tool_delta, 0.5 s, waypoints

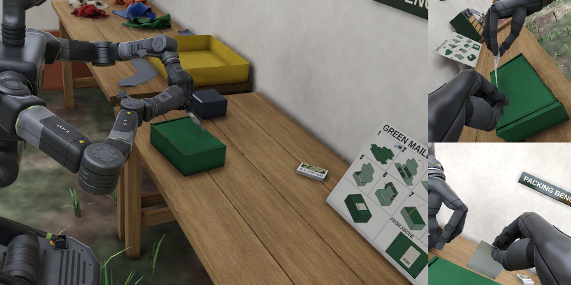R -43 658 1415, 50 62 60, 55 -77 34, 0, tips 15 41 124, 21 52 125, 4 52 125, -12 49 120, -28 49 110. L -70 706 1534, 7 97 -24, -57 24 79, 0, tips 15 -49 117, 24 -54 127, 4 -47 124, -13 -51 122, -27 -53 110. Base. Camera 851, 4 49 87, 100 -9 0

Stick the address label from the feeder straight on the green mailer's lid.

R501500500500500500500t501509497i499493497m500497499l500501500 L500500500501499500500t495505502i499501500m499497501r500501500l500500500 B499500500
